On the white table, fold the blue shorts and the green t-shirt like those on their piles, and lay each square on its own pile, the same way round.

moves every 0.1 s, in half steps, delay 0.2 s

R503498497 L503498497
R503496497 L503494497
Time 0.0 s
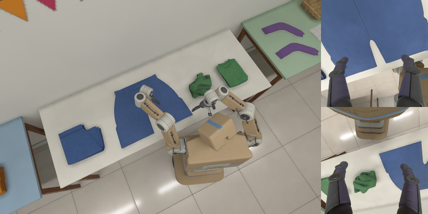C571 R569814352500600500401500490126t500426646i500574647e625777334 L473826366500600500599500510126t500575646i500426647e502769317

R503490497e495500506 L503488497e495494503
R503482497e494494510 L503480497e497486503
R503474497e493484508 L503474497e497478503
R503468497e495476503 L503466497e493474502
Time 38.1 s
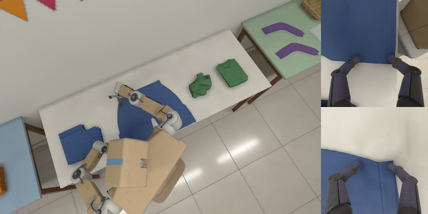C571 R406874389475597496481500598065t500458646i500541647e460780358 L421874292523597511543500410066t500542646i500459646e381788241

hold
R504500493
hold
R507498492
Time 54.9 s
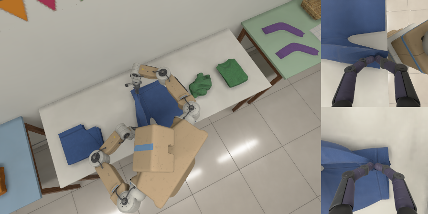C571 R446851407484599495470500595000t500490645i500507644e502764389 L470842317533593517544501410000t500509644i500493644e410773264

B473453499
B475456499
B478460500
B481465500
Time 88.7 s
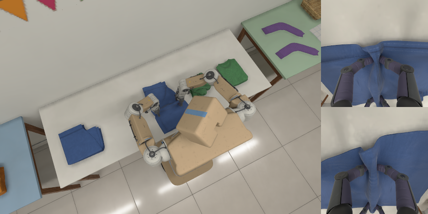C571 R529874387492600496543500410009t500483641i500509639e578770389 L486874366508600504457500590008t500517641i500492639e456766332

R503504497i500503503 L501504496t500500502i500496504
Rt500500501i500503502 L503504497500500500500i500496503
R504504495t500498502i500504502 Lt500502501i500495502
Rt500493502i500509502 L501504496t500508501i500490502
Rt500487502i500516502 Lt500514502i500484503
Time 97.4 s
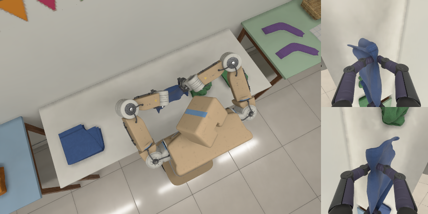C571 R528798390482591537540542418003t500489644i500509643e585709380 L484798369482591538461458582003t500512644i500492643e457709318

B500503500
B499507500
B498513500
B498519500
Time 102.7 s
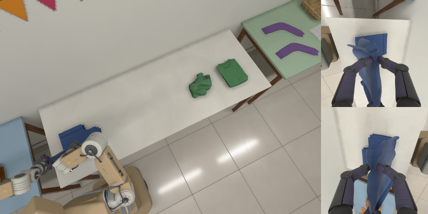C571 R367799287482591538539542418003t500489644i500509643e424709276 L323798266482591538461458582003t500512644i500492643e296709215

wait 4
R490500526504500501500 L490500526503500503500
R479502557507500504500 L479502557507500504500
R475504571509500505500 L473504570510500504500
R475502571509500505500 L475502568510500504500
R475502568510500504500 L476502567509500505500
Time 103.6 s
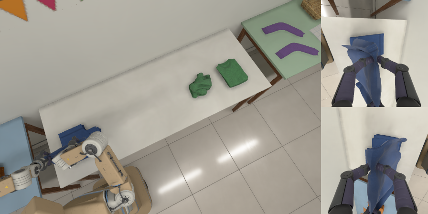C571 R364799295480589541538545419003t500489644i500509643e424711277 L320799274481589540462455581003t500512644i500492643e296711217

R476500567510500504500 L477500565510500506500
R475500568512500505500 L476502567512500505500
R475502568510500506500 L476502567512500505500e513522519
R475502568510498506500 L473502567512500505500e517522520
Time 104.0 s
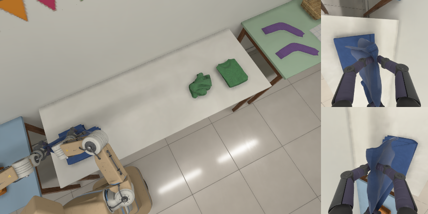C571 R358800310478586546537551422003t500489644i500509643e422716280 L314800289478586546463449578003t500512644i500492643e297716221

R476502567512498505500 L476502567510500504500
R477502560510500504500 L478504558510500504500
R476504548507500504500e477524499 L479504548510500504500t500479489
R477504544509500505500 L480504544510500504500
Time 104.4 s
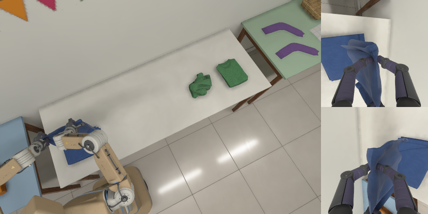C571 R353802325476582552536557426003t500489644i500509643e420721281 L308802304475583551464443574003t500512644i500492643e300721225

R480504541509500505500 L480504541509502505500
R480504544509500505500e483542507 L480504544509502505500e505542518
R480506544507500504500e482546505 L480506544507500504500
R481506542507500504500e477544501 L479506542507500504500
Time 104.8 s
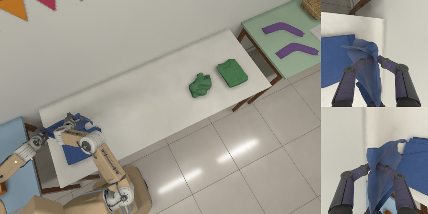C571 R347803336473579556534562429003t500489644i500508643e415726281 L303803315473579556467438571003t500512645i500492643e303726228

R480504541509500505500e477544499 L481504542509500502500
R480506541509500505500e471554496 L481504542509500502500e518552519
R483506541507500504500e468554491 L481504539507500504500e521556516
R490502523 L487504521506500502500
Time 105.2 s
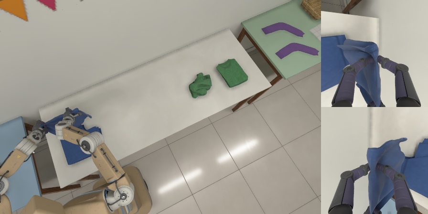C571 R342805346471575559533566432003t500489644i500508643e411735282 L299805325472575559468434568003t500512645i500493643e305734232

hold
hold
R505496494
L501496496
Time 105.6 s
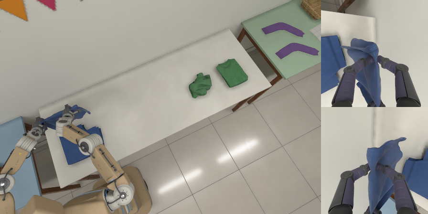C571 R340806351471574561532568434003t500489644i500508643e407741281 L296806330471573561468432566003t500512645i500493643e307740234

hold
R504498495
R505498494
hold
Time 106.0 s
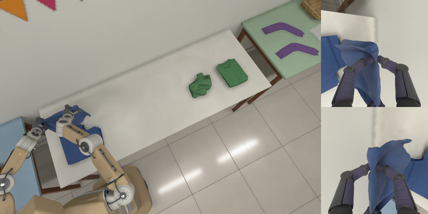C571 R340806351470573561532568434003t500489644i500508643e408741281 L296806330471573561468432566003t500512645i500493643e307740234

R505496494
hold
hold
hold
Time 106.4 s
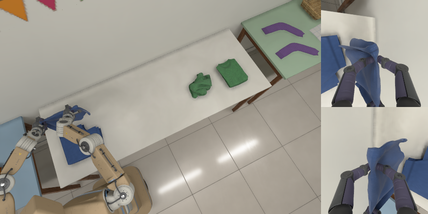C571 R340806350470573561532568434003t500489644i500508643e408741281 L296806330471573562468432566003t500512645i500493643e307740234

hold
hold
hold
hold
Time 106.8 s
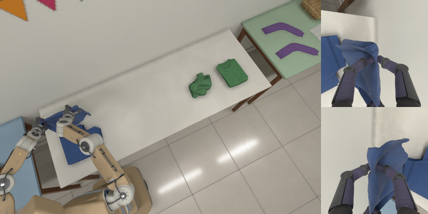C571 R340806350470573561532568434003t500489644i500508643e408741281 L296806330471573561468432566003t500512645i500493643e307740234

hold
hold
R505508491 L504508490
R509520487 L506520484
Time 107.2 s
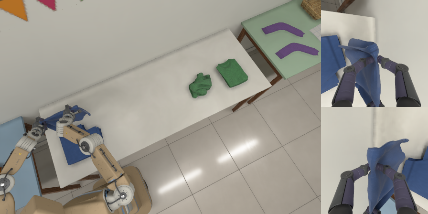C571 R340806351470573561532568434003t500489644i500508643e408741281 L296806330471573561468432566003t500512645i500493643e307740234

R510524485 L506526481
R509524484502500501500 L506524481
R509522484 L506524481
R509522484 L506524481
